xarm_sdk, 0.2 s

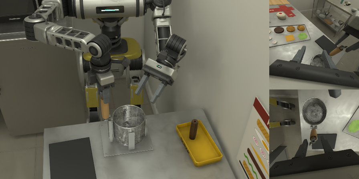R 521 -41 1093, 0 0 -100, 94 35 0, 44. L 563 104 1117, 59 -56 -58, -69 -73 0, 56. Camera 1418 -7 1891, -75 6 -65, 9 100 0
right.set_servo_cartesian([521.5, -41.3, 1092.7, 179.9, 0.0, 110.4])
right.set_gripper_position(344)
left.set_servo_cartesian([562.5, 103.9, 1116.6, 179.7, -54.3, -43.2])
left.set_gripper_position(435)

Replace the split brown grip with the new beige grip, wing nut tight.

right.set_servo_cartesian([521.5, -41.3, 1092.6, 179.9, 0.0, 140.4])
left.set_servo_cartesian([562.5, 103.8, 1116.7, 179.7, -54.3, -43.2])
